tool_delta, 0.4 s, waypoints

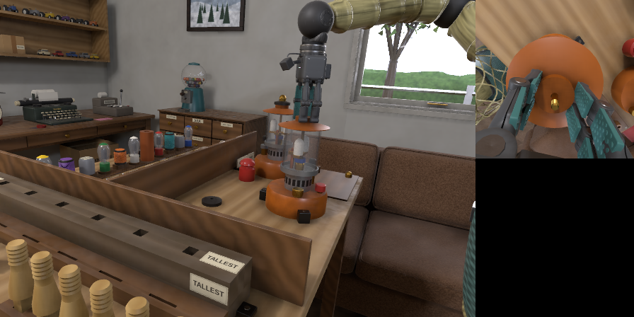R 186 99 832, 1 100 0, -8 0 100, 45. Camera 358, 1 27 96, 100 -5 0

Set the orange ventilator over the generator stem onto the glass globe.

R500500500499499501511
